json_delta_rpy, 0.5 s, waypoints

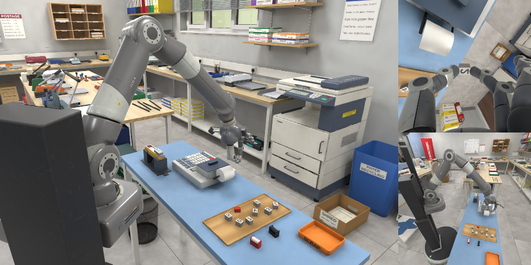R 630 -282 153, 34 -19 -92, 93 -12 36, 20, tips 0 -23 176, 30 101 173, 0 20 178, -30 103 173. Base. Camera -474 -505 694, 87 32 -36, 35 -94 0

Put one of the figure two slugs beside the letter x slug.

{"arm": {"position": {"x": 40.3, "y": 120.5, "z": 20.8}, "rotation": {"roll": -12.9, "pitch": 1.9, "yaw": 36.0}, "grip": 0.03, "thumb": {"thumb_x": 0.0, "thumb_y": 4.9, "thumb_z": -1.0}, "index": {"index_x": 0.0, "index_y": 0.4, "index_z": -0.5}, "middle": {"middle_x": 0.0, "middle_y": -6.9, "middle_z": -2.2}, "ring": {"ring_x": 0.0, "ring_y": -0.5, "ring_z": 0.0}}}
